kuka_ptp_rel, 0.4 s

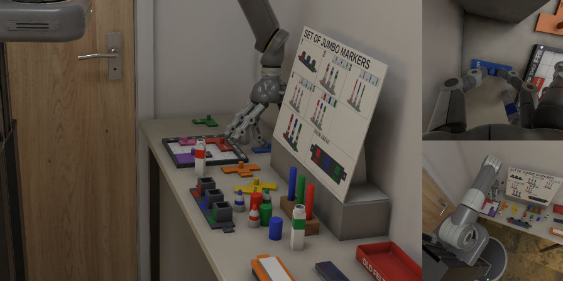R joints -6 79 26 71 142 -55 50, 651 186 37, 1 -18 -98, -95 -31 5, 20, tips 0 -23 176, 30 124 157, 0 21 178, -30 125 157. Torso joints 969. Base. Camera 328 -1582 691, 8 93 -35, 100 -8 3

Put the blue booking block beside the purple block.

PTP_REL {A1 -0.07, A2 0.29, A3 -0.03, A4 -0.29, A5 -0.04, A6 0.03, A7 -0.03}
GRIP(7.9)
SET_thumb({thumb_x 0.0, thumb_y 5.9, thumb_z -0.1})
SET_middle({middle_x 0.0, middle_y -9.1, middle_z -0.2})
